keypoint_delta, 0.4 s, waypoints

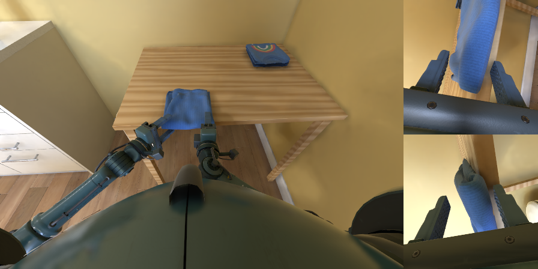R 20 416 381, 1 14 99, -1 99 -14, 60. L -120 420 376, 55 11 83, 1 99 -13, 57. Base. Head -4 52. Camera 1197, 0 79 62, 100 0 0

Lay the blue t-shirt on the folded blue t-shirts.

R499500502501500500502500500 L501501501499498502498498501 B499500500 E500500
